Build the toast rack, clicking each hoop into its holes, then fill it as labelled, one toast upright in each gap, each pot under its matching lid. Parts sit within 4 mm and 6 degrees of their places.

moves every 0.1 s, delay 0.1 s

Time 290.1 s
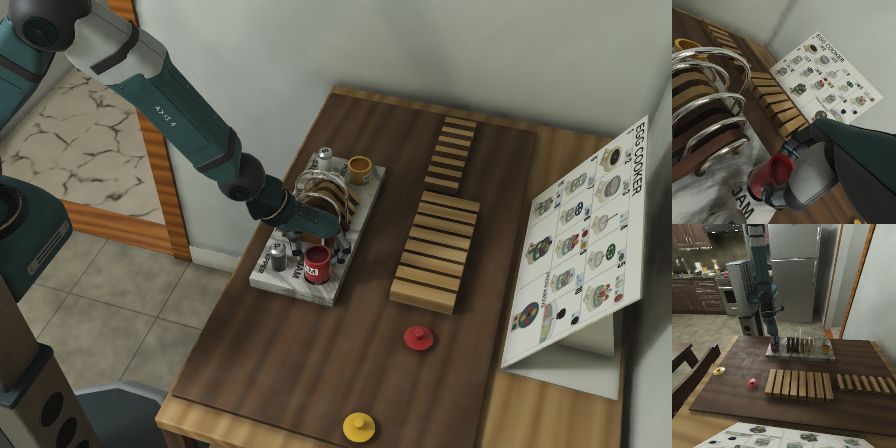C547 R487745455501600500600499500042t515517624i521574625m504574625e405622451

R500509500
R500509500
R500507500
R500504500
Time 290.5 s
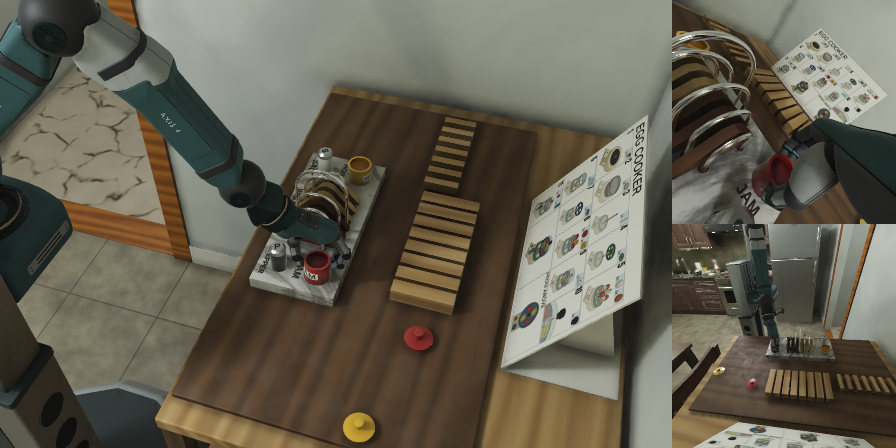C547 R487749455501600500600499500042t515517624i521574625m504574625e408624451

R499502500
hold
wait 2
Rt500504500i500498500m500498500
R500499500t501500500i500499500m500499500
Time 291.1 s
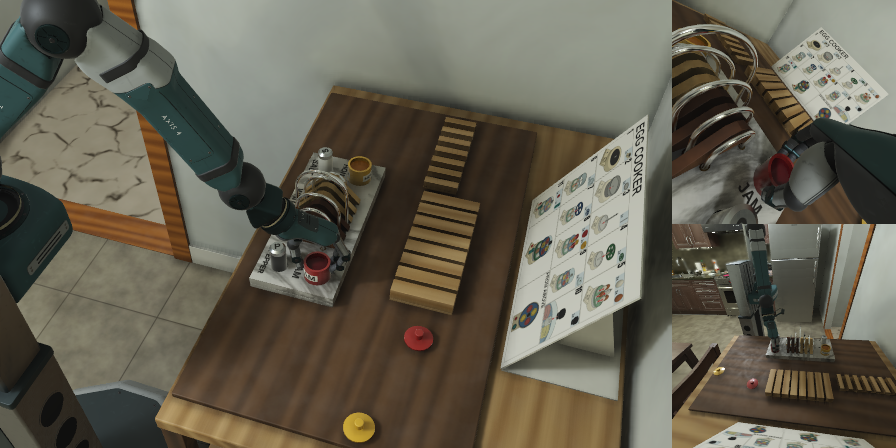C547 R487749455501600500600499500043t515516625i521574625m504575626e408624451

Rt500498500i500502500m500502500
Rt500496500i500504500m500504500
R500499500t500491500i500511500m500512500
R500497500t500491500m500510500
R500494500t500496500
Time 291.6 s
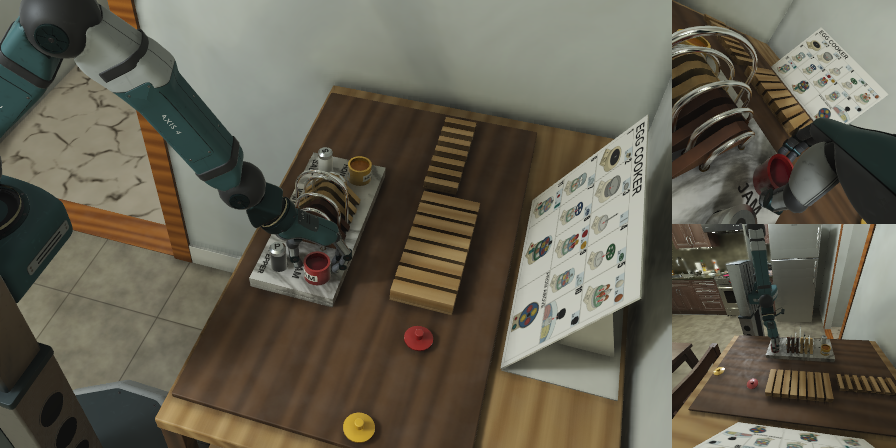C547 R487749455501600500600499500060t515509625i521583626m504584626e408624451

R501490499t500509500i500493500m500492500
R505485496t500513500i500488500m500488500
R511481492500501500500t500512500i500488500m500487500
R520482486500503500500t500511500i500489500
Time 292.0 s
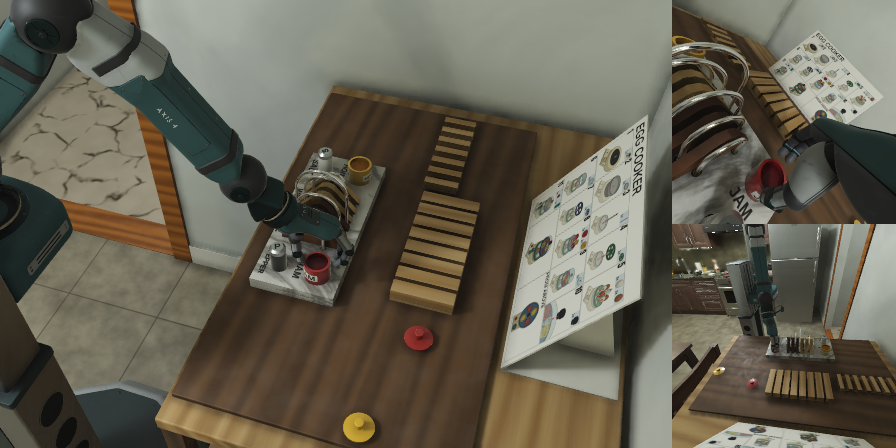C547 R489743454501600500600499499042t515518625i521574626m504575626e405621451

R529484479500504500500t500503500i500494500m500494500
R537488473499504500500t500503500i500496500m500495500
R541492469499504500500t500501499i500498499m500498499
R543497468500505500500t500506499i500496499m500498499
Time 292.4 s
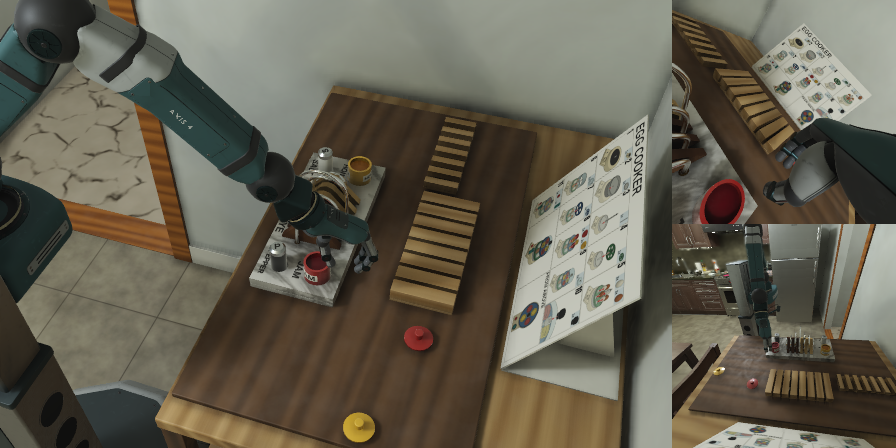C547 R504738443500600499600500494030t515523625i521568625m504568626e410626447

R543503468500505500500t500502500i500498500
R542510468500505500500t500504500i500497500m500498500
R539516470500504499500t500503500
R534520474500504499500t499500500i500502500m500501500
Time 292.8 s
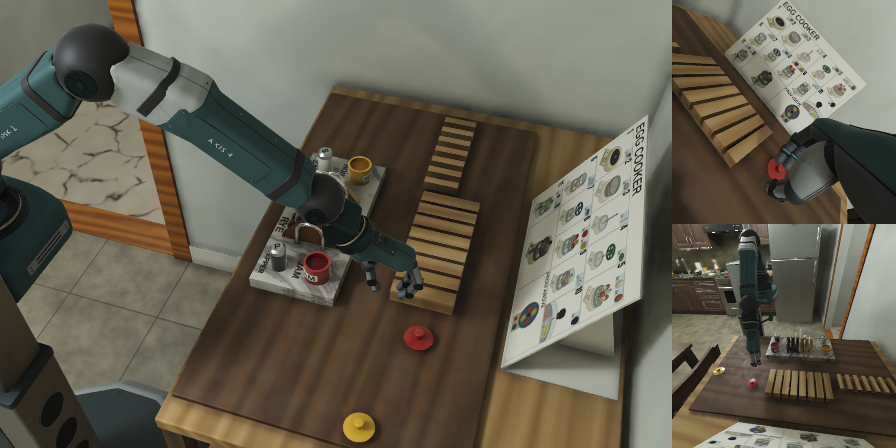C547 R519740432499600499599501487024t516527624i521565625m504567625e418635443

R528521479500504499500t500499500m500501500
R519516485
R511510491500501499500t500499500
R505504496
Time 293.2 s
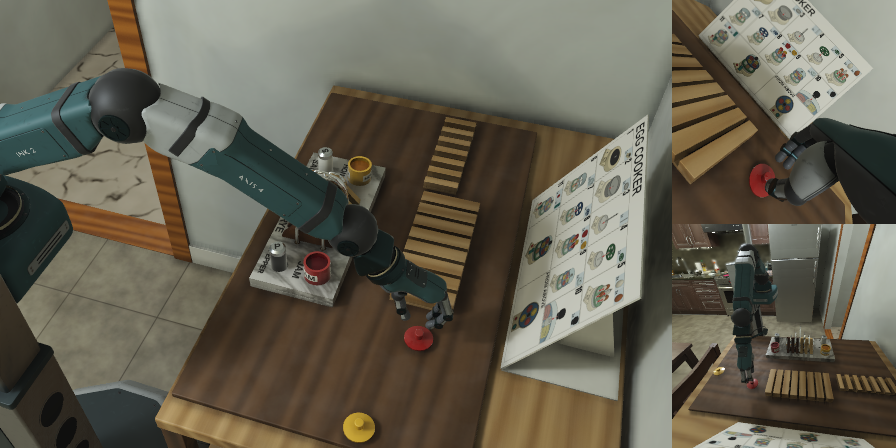C547 R530748424500600500599500483026t515526624i521567625m504568625e427650438

R501502498
hold
hold
hold
hold
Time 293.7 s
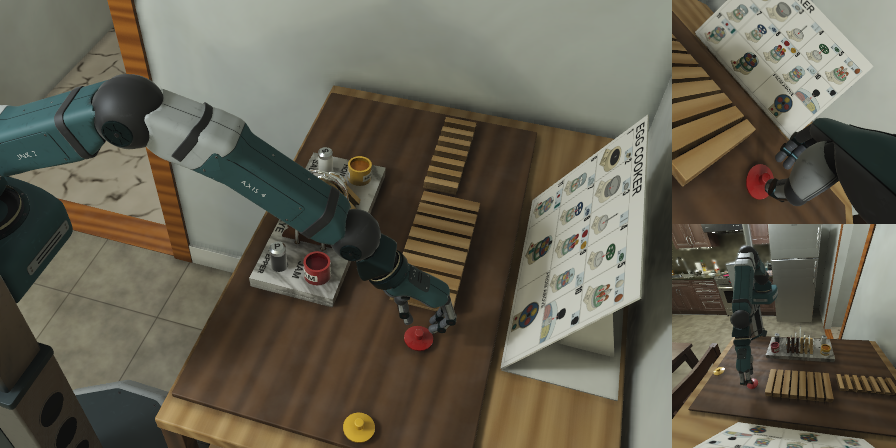C547 R531748423500600500599500483026t515526624i521567625m504568625e427650438

hold
R500504501
R500510501t500505500i500496500m500495500
R500515501
R500518501i500496500
R500515501t500504500i500495500m500495500
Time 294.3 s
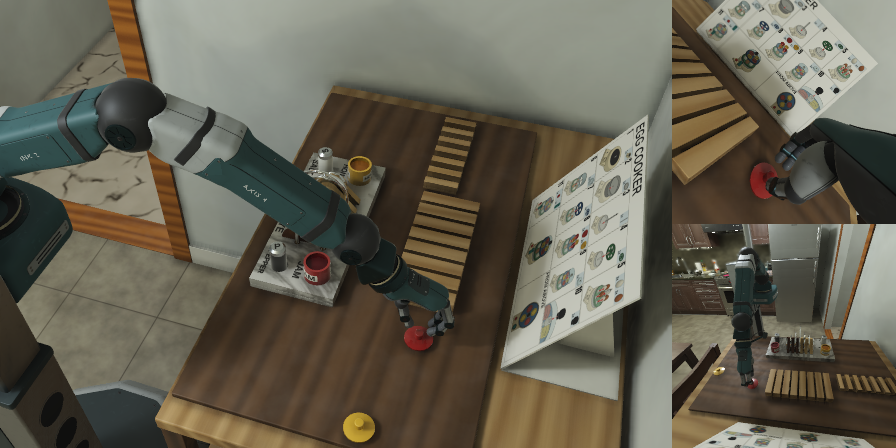C547 R531752423500600500599500483020t515529624i521565625m504564625e428652438

R499511500t500504500m500495500
R499506500t500504500i500495500m500495500
R500502500t500504500i500495500m500495500
Rt500499500i500495500m499500500
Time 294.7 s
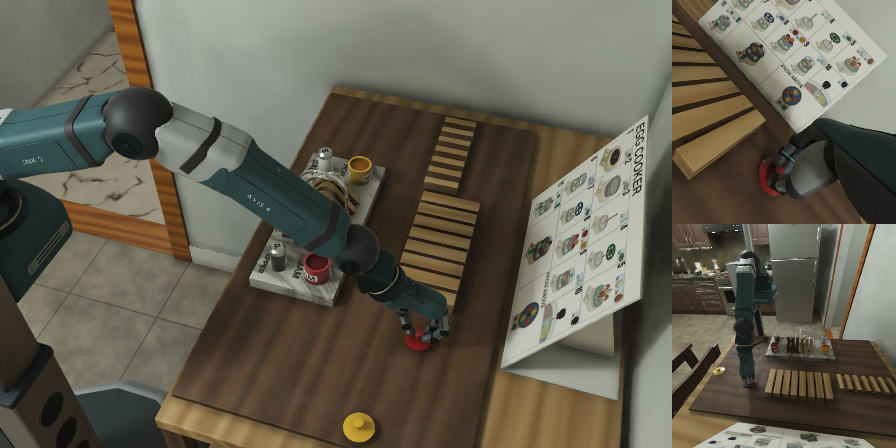C547 R531757424500600500599500483010t516534624i521559625m504559625e429655438

Rt500501500i500498500m500499500
Rt500505498i499498499m500499499
Rt500506498
R499499500m500498499
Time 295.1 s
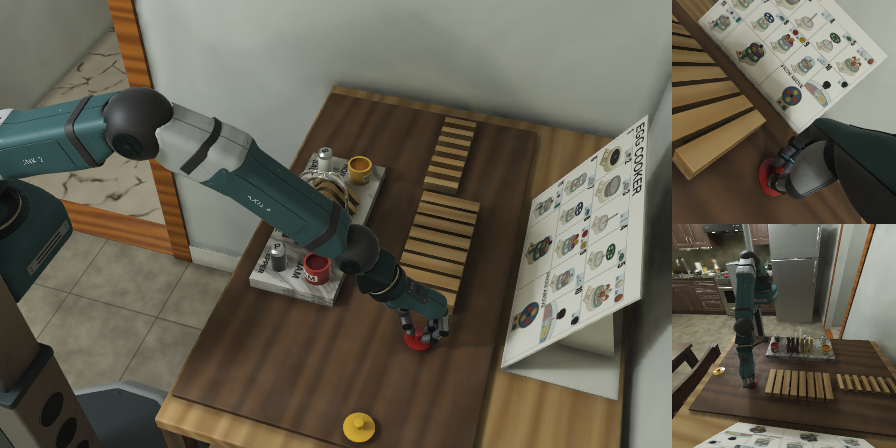C547 R531757424500600500599500483009t515534624i521557626m504558625e429655438

R499496500t500505499
R497491502i500497499
R493484505
R488475510500499500500
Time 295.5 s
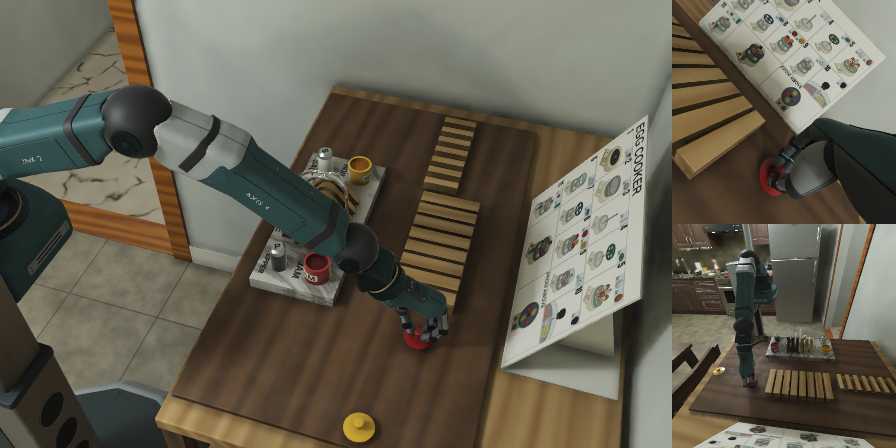C547 R530755424500600500599500483009t515534624i521558625m504558625e428654438

R482468514499497501500
R475466518499496501500
R470468522500496500500
R467474525500496500500m500497499
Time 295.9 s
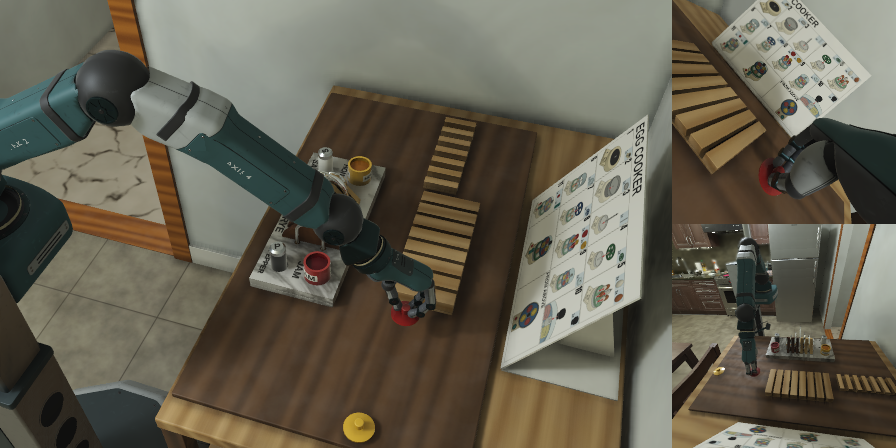C547 R523743429500600499599500486009t515534624i521558625m504558625e422641441

R464483527500496501500t500505499
R461491529500496501500t500506499i500496499
R459498531501496501500
R459503531501496501500
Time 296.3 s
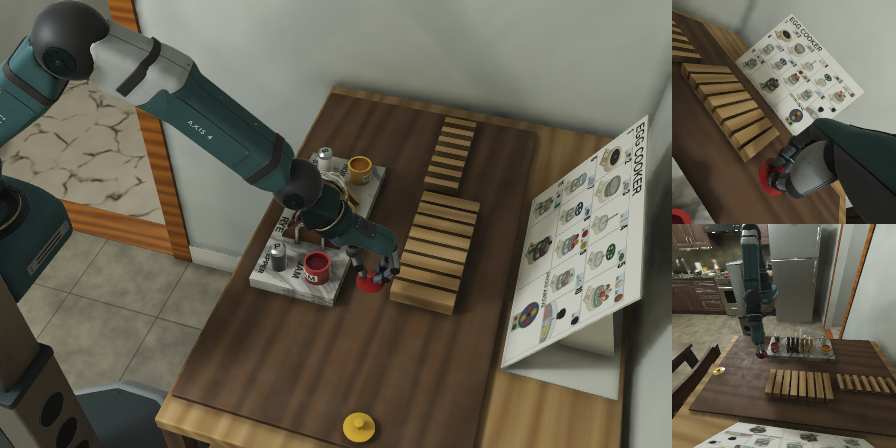C547 R505735442501600499600499493008t515535625i521557625m504558625e408624447

R461506530501496500500
R467507525501496500500
R474507520501497501500t500505498i500497499
R484506513501498501500i500498499
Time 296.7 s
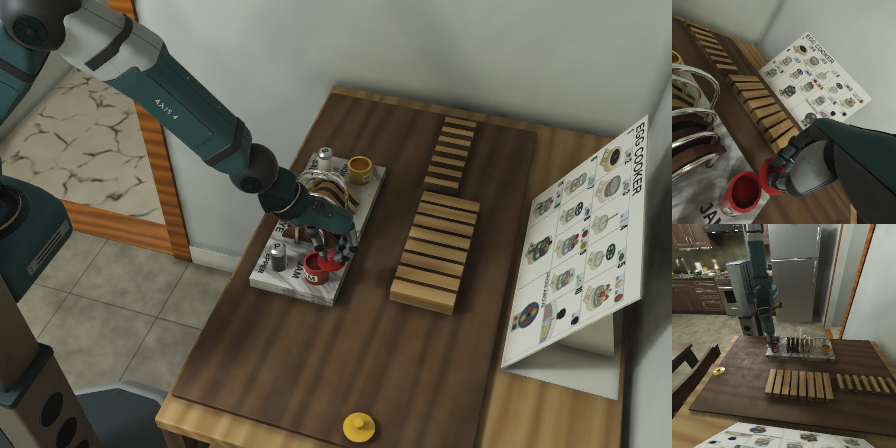C547 R490738453501600500600499499008t515535625i521557625m504558625e402619451

R492505507
R497503503t500504499
hold
hold
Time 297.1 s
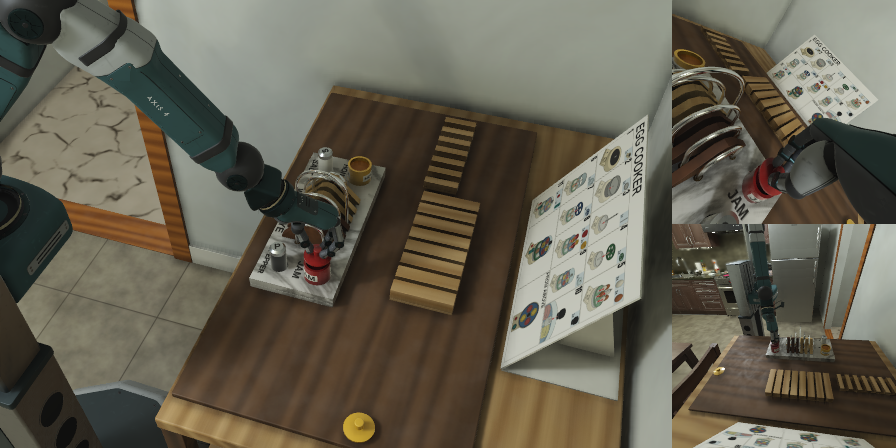C547 R487739456500600501600500500008t515534624i522557625m504558625e402619451

hold
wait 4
R500501500
R500502499500499501500
R499503499499499502500
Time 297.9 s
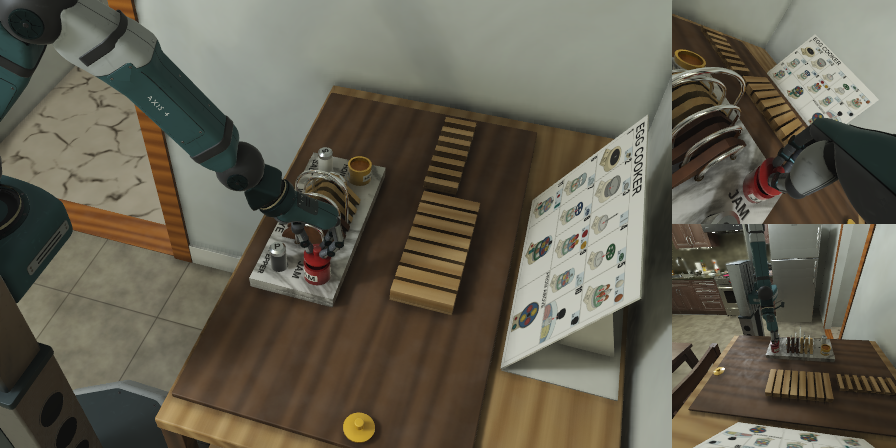C547 R487740456500600501600500500008t515534624i522557625m504558625e402619451

R499504499
R500506499500500501500
R500507500
R500506500
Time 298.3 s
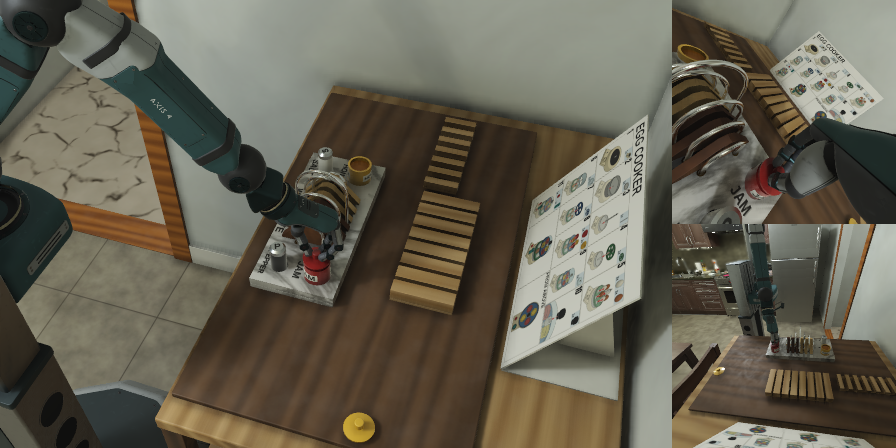C547 R486742455498600500600502500008t515534624i522557625m504558625e404620451

R500504500
hold
hold
R500500500t500504499m500499500
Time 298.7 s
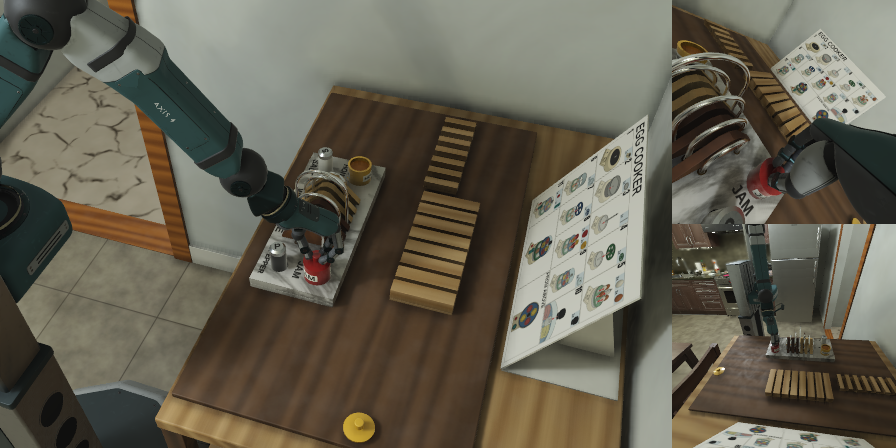C547 R486743455498600500600502500008t515534625i522557625m504558625e404621451

Rt500501500i500499500
Rt500499500i500501500m500501500
Rt500497500i500503500m500503500
R500499500t500495500i500506500m500506500
Rt500491500i500509500m500510500
R500498500t500494500
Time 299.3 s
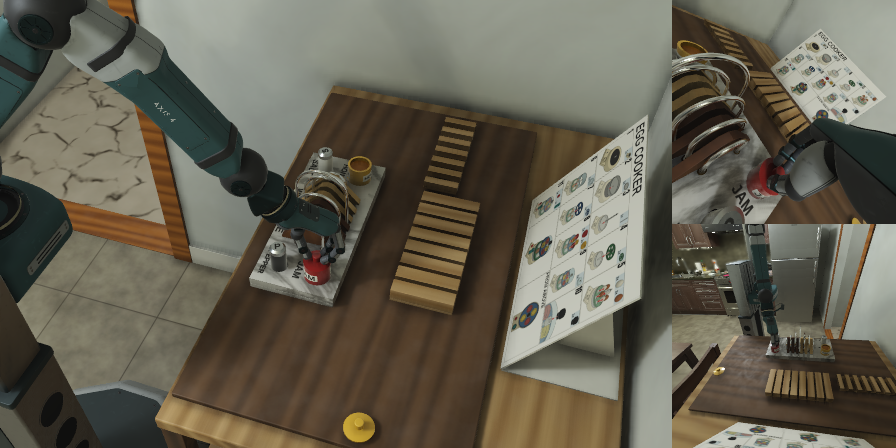C547 R486743455498600500600502500016t515530625i522561625m504562625e404621451

R500496500t500497500
R500493498m501501500
R501490494500501500500
R504491485500503500500
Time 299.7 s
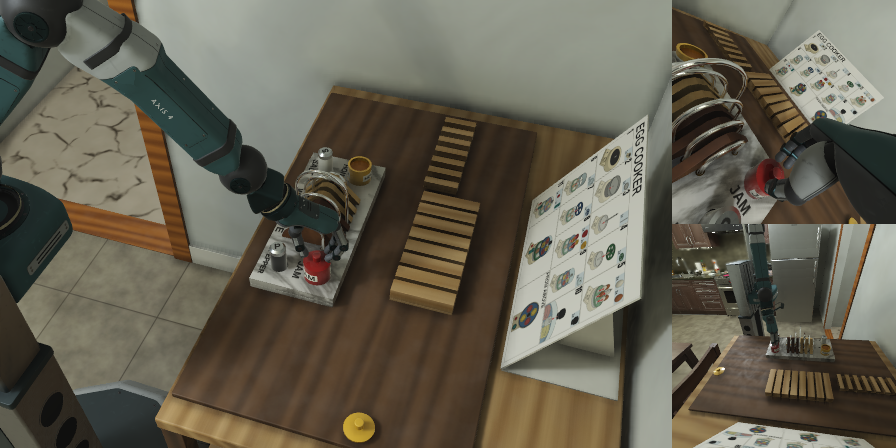C547 R486740454498600500600502500027t515526625i522567625m504568625e402619451

R507493475500505500500
R509499463499507500500
R511504453499508499500
R512507448499509499500
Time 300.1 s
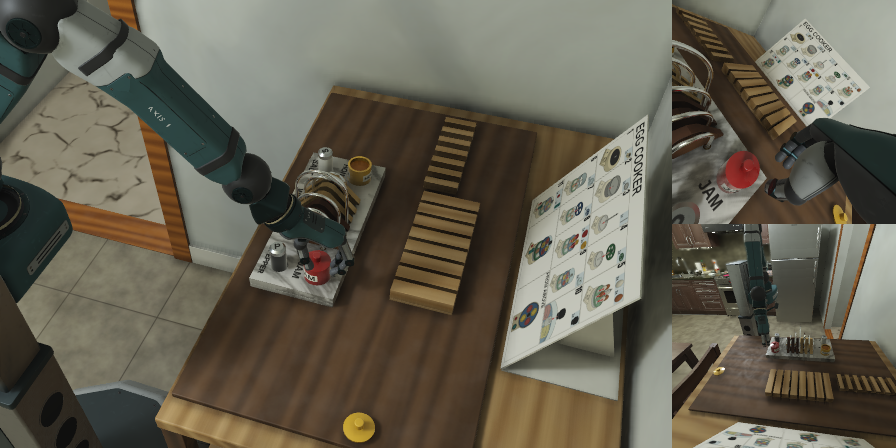C547 R490739443498600499600502492027t515526625i522567625m504568625e403620448

R513508446499509500500
R513508446499509500500
R512507446499509499500
R512507445500510499500
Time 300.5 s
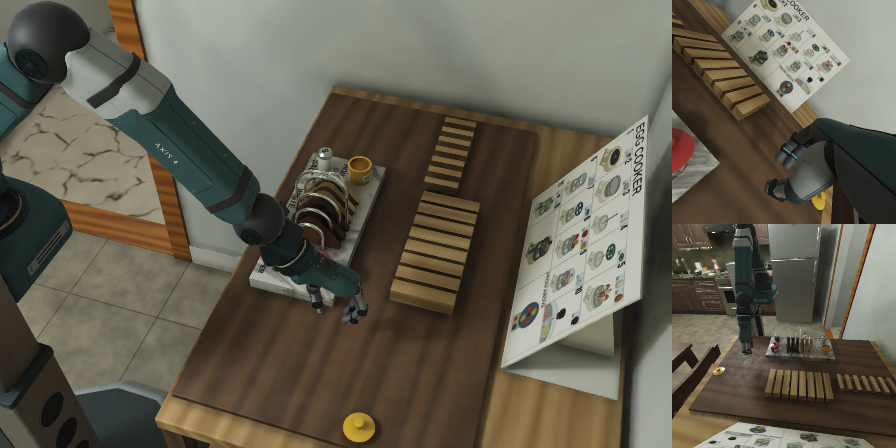C547 R495742421498600499598502479027t515526625i522567625m504568625e408625439

R512508445500510499500
R512508445500509499500
R511508447500508499500
R510507452500508499500
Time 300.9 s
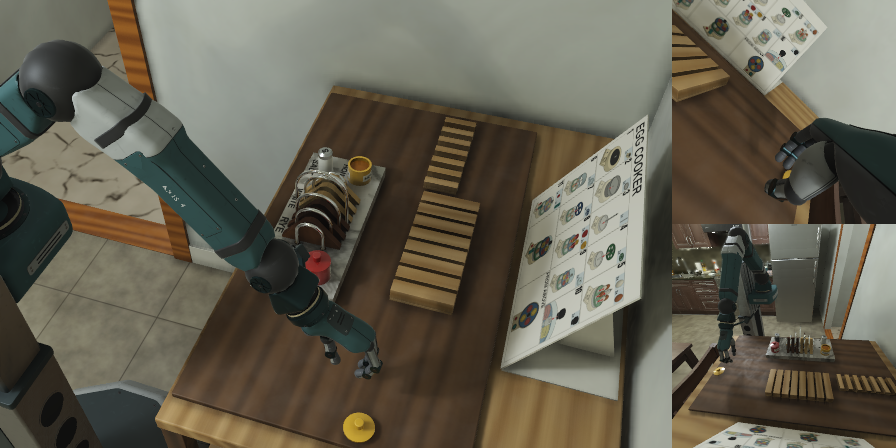C547 R501746395499600500593501464027t515526625i522567625m504568625e413634427

R508506459500507499500
R506504471500505499500
R503502482
R501500491499501499500
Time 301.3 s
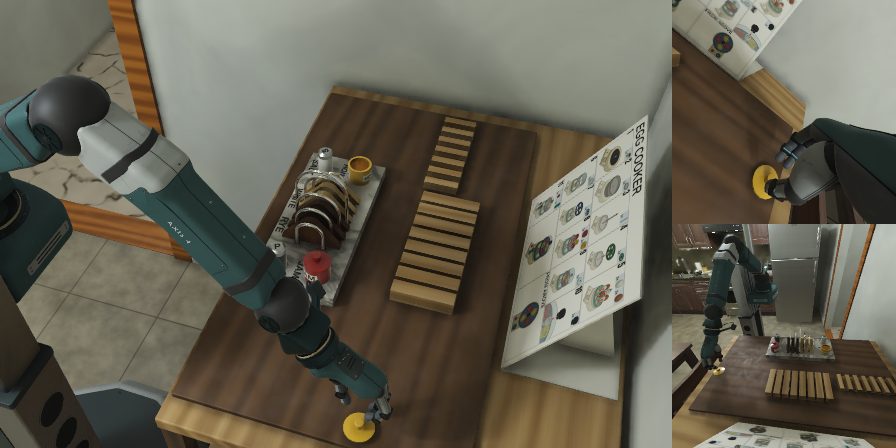C547 R504748383499600500590501457027t515526625i522567625m504568625e415640421

hold
hold
R500500500
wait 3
R500503500
R500506500
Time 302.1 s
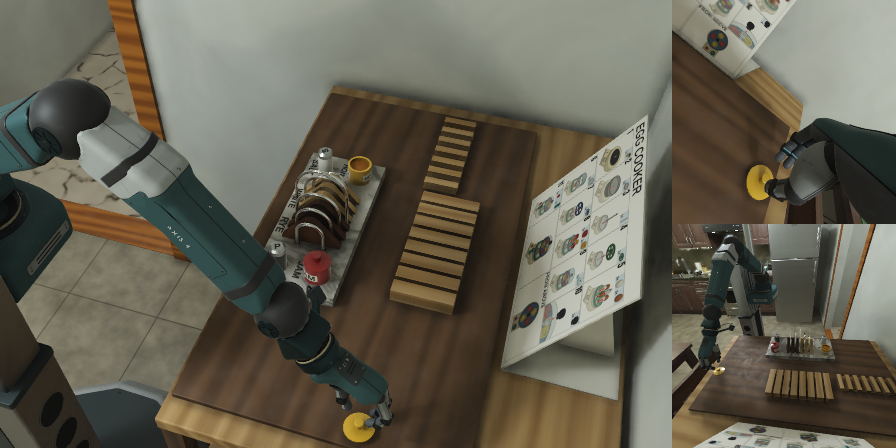C547 R504748382500600500590500457027t515526625i522567625m504568625e415640420

R500511501
R500514501t500507500i499496500m500495500
R500514501
R500513500i500495500m500495500
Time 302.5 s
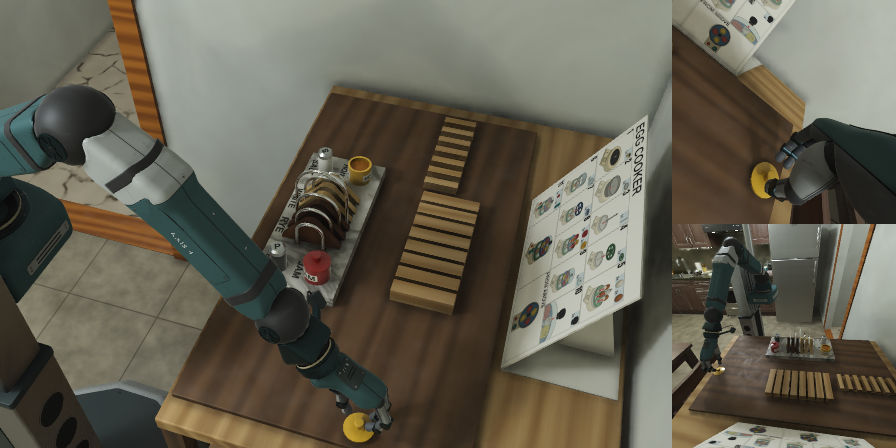C547 R504753382500600500590500457022t515529625i521566625m504566625e417643420

R500510500t500506500i500495500m500495500
R500507500t500505500i500495500m500495500
Rt500505500i500495500m500495500
R500501500t500501499i500495500m499500500
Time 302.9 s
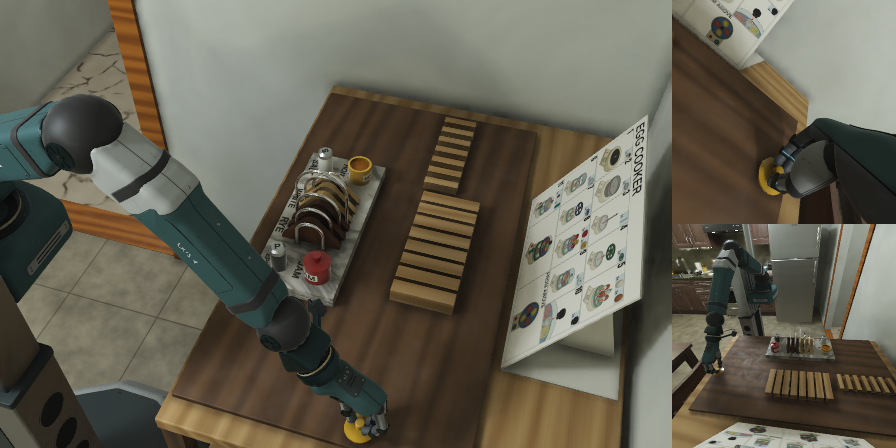C547 R504757382500600500590500457011t515534625i521560625m504560625e418645419

Rt500504498i500499499m500499499
Rt500507498i500498499m500498499
Rt500506498i500499499m500498499
R500497501t500505499
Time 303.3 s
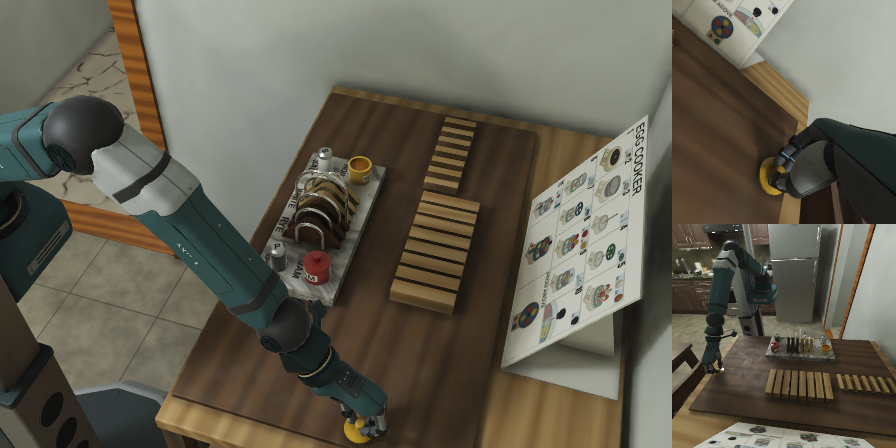C547 R504757382500600500590500457009t515536624i521559625m504560625e418645419

R500493503
R500486509500498500500t500504499
R500479517500497501500
R501470527500495501500
